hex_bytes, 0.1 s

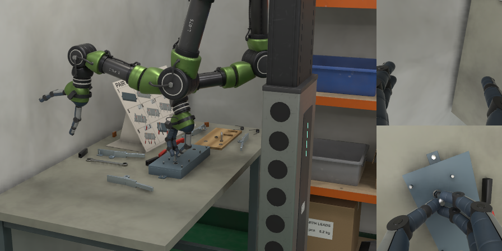R -39 675 1984, -18 98 4, -79 -17 60, 0, tips 0 -6 145, 12 10 147, -12 3 145. L -438 527 1947, -65 71 28, 65 71 -29, 126, tips 0 75 145, 12 -74 147, -12 -74 147. Base. Camera 1549, 0 28 96, 100 0 0

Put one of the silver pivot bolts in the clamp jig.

7FE7FD80F80C7F380DFF4800800800800800800800800800800800800800800800000800800800800800800800800800800800800
